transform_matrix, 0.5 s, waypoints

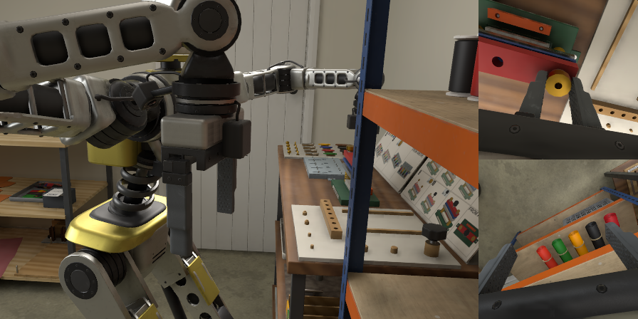R 291 -391 221, 0 0 -100, 0 100 0, 110. L 420 371 136, 0 0 -100, 31 -95 0, 29. Base. Camera 464 -788 399, -31 92 -24, 94 33 2
right matrix: -1.000 0.000 0.001 0.291 0.000 1.000 0.000 -0.391 -0.001 0.000 -1.000 0.221; gripper: 0.110
left matrix: 0.952 0.306 -0.002 0.420 0.306 -0.952 -0.001 0.371 -0.002 0.000 -1.000 0.136; gripper: 0.029
base: 0.000 0.000 0.000

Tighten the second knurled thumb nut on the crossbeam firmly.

right matrix: -1.000 0.000 0.000 0.291 0.000 1.000 0.000 -0.391 0.000 0.000 -1.000 0.221
left matrix: 0.639 -0.770 0.001 0.421 -0.770 -0.639 -0.002 0.372 0.002 0.001 -1.000 0.136; gripper: 0.000
